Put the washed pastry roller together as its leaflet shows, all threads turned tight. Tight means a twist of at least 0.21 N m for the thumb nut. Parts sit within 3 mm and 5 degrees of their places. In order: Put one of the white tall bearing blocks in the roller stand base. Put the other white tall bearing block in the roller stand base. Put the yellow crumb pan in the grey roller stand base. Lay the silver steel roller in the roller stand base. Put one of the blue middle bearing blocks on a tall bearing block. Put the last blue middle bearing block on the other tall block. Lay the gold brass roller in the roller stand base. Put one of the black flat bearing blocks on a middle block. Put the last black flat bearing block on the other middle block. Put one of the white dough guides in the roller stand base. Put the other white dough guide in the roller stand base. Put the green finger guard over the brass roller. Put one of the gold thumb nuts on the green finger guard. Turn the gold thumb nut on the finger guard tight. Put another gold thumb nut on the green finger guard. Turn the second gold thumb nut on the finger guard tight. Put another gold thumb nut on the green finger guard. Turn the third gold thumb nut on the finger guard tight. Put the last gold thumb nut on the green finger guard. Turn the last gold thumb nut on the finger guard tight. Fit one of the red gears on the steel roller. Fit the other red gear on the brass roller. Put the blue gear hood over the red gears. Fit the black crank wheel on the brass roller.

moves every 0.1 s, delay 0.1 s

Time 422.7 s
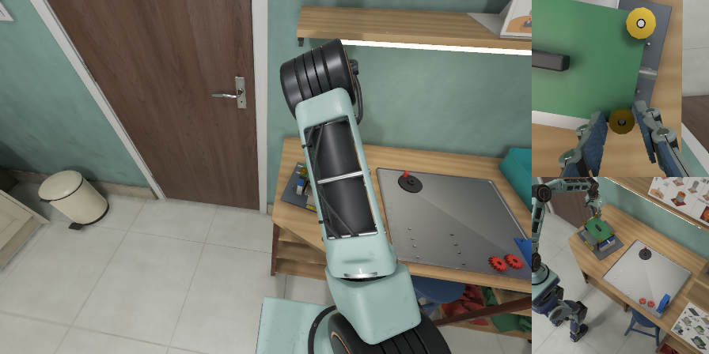C550 R542647402500600500401500487035e517542324

R500500500500446500500
R500500500500445500500
R500500500500445500500
R500499500501446501500
R499499500500446501500
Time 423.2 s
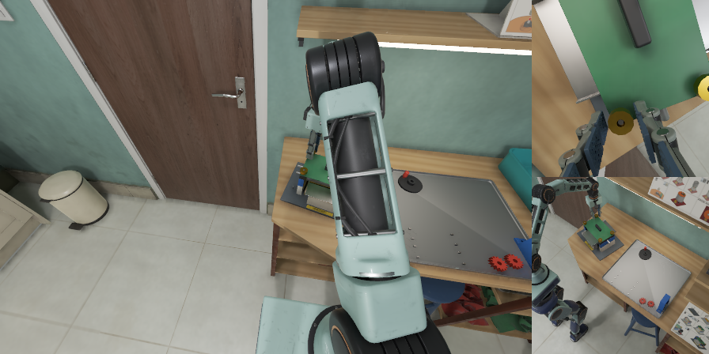C550 R542647402501600500460500409035e524540324

R500500500500444500500
R499500501500445500500
R500500500500445500500
R500499500500446501500
R500500500500445501500
